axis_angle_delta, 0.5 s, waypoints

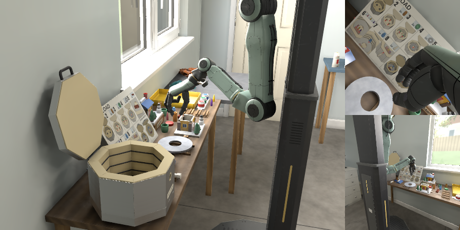R 422 -90 184, 7 1 -100, 96 28 7, 23, tips 19 35 149, 31 77 150, 8 77 150, -13 49 79. Base. Camera -12 1526 846, 25 -89 -38, -96 -27 1

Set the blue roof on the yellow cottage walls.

position: 0.0 8.5 -3.1; rotation: -0.08 -0.08 0.99 33.4; gripper: 2.3; thumb: 0.0 0.0 0.0; index: 0.0 0.0 0.0; middle: 0.0 0.0 0.0; ring: 0.0 0.0 0.0
base: 0.0 0.0 0.0
